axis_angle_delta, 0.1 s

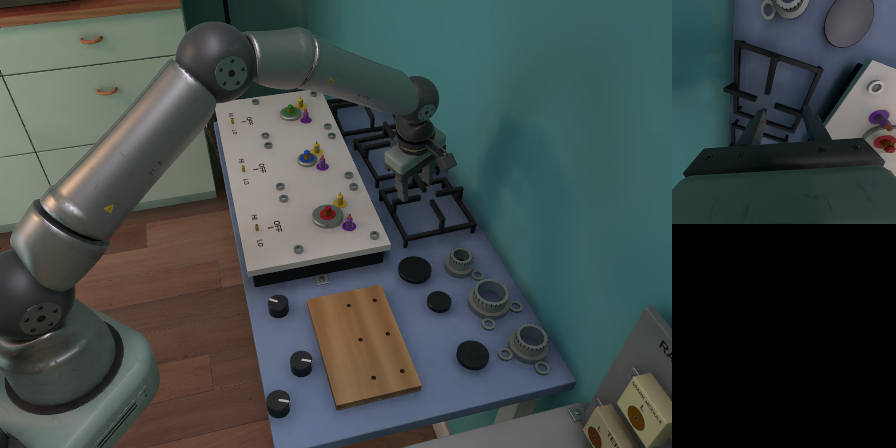R 657 -291 106, 20 -1 -98, -90 40 -18, 53. Base. Camera -192 -582 854, 63 35 -69, 48 -88 0

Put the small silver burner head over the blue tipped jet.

position: -2.2 -4.6 -0.2; rotation: 0.16 0.27 -0.95 13.9
base: 0.0 0.0 0.0
